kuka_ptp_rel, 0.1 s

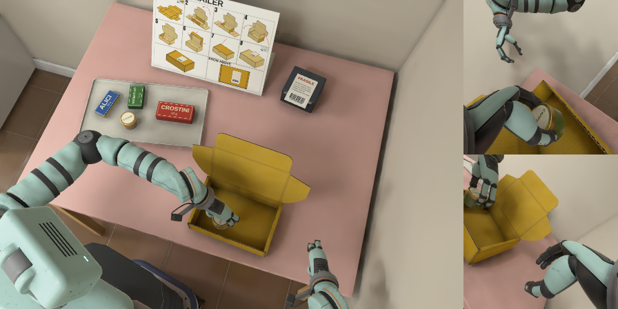R joints 8 55 39 114 112 -105 18, 427 -451 963, 15 7 -99, 90 40 16, 35, tips 13 16 104, 17 63 105, 3 63 105. L joints 89 15 -67 90 91 -70 29, 416 -185 905, 0 0 -100, -15 99 0, 42, tips 12 -11 104, 18 -65 105, 3 -66 106. Torso joints 196. Base. Camera 186 -351 2080, 33 19 -93, 49 -87 0

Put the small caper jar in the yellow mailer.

R: PTP_REL {A1 0.02, A2 -0.01, A3 -0.01, A4 -0.05, A5 -0.01, A6 0.00, A7 -0.03}
R: GRIP(35.0)
L: PTP_REL {A1 -1.26, A2 -0.57, A3 -0.67, A4 -0.53, A5 -1.51, A6 0.92, A7 -0.62}
L: GRIP(26.8)
